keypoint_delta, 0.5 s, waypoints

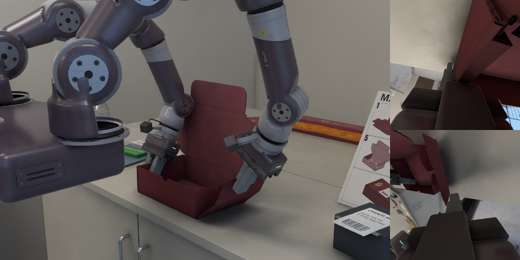R 93 376 995, -34 85 39, 56 52 -65, 0. L -133 461 1265, -38 88 -28, 65 4 -76, 14. Base. Camera 486, 0 25 97, 100 1 0

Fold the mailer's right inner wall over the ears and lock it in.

R501510499498498502503502497 L500505499490497501496496494 B500500500
